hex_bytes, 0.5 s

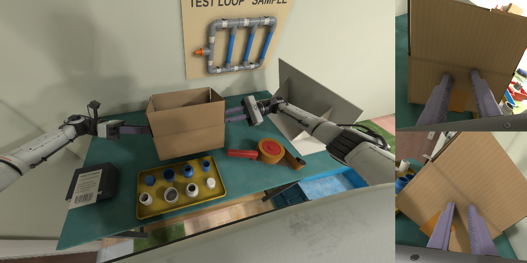R 100 407 419, -98 13 -18, -22 -37 90, 24. L -186 407 348, 98 20 9, 19 -61 -77, 35. Base. Head -14 50. Camera 1338, 0 77 64, 100 0 0

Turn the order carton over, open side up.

66670D81E776771491D0567072587B8DB800B60B9F800800800800800
